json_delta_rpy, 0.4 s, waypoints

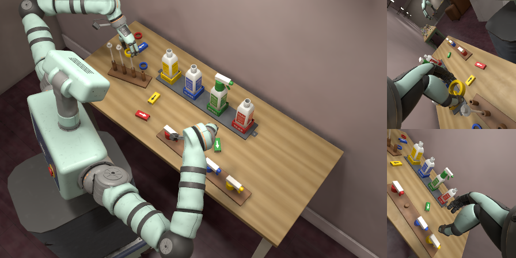R 429 -258 307, 0 0 -100, 87 50 0, 40, tips 12 13 105, 20 65 106, 6 66 105. L 406 302 224, 0 1 -100, -31 95 1, 33, tips 12 -15 104, 21 -61 106, 5 -60 105. Base. Camera 75 -755 1385, 27 45 -85, 86 -51 0

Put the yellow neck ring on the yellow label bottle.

{"right": {"position": {"x": 0.5, "y": 0.2, "z": -0.1}, "thumb": {"thumb_x": 0.1, "thumb_y": -0.2, "thumb_z": 0.0}, "index": {"index_x": 0.0, "index_y": 0.1, "index_z": 0.0}, "middle": {"middle_x": 0.0, "middle_y": 0.1, "middle_z": 0.0}}, "left": {"position": {"x": 133.4, "y": -39.4, "z": -3.4}, "rotation": {"roll": -0.2, "pitch": -0.2, "yaw": 9.9}, "grip": 0.22, "thumb": {"thumb_x": 1.2, "thumb_y": -13.7, "thumb_z": -2.2}, "index": {"index_x": -1.0, "index_y": 7.7, "index_z": -1.4}, "middle": {"middle_x": 0.0, "middle_y": 5.6, "middle_z": -1.3}}}
